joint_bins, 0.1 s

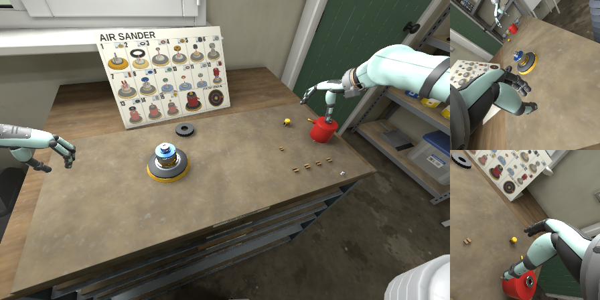R joints 95 106 -89 94 121 -51 12, 537 -490 154, 0 1 -100, 99 13 0, 81, tips 13 -10 103, 20 88 105, 5 89 106. L joints 71 66 -43 93 133 -87 -16, 548 199 120, 0 0 -100, -17 98 0, 24, tips 13 -21 105, 20 -58 105, 6 -57 105. Torso joints 165. Base. Head -21 36. Camera 194 -32 477, 61 -29 -74, -35 -93 8

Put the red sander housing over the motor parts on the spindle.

123 127 128 113 141 125 113 255 128 128 128 128 128 128 128 128 128 128 128 128 128 128 128 128 74 128 128 128 128 128 128 128 128 128 128 128 128 128 128 128
